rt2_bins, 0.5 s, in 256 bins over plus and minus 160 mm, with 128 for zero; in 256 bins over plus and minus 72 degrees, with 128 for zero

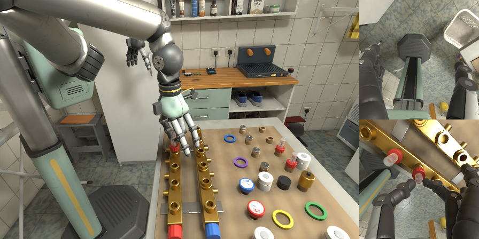R 173 -537 143, 0 0 -100, -5 -100 0, 10, tips 0 -15 144, 23 77 145, 0 13 146, -23 85 143. L 408 -47 239, 0 0 -100, 0 -100 0, 126, tips 0 76 145, 23 -74 147, 0 -74 147, -23 -74 147. Base. Camera -132 -881 482, 60 61 -52, 70 -71 -4

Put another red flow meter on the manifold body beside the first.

0 128 129 120 128 128 128 255 128 128 128 128 128 128 128 128 128 128 128 128 128 128 128 128 128 128 0 128 128 128 128 128 128 128 128 128 128 128 128 128 128 128
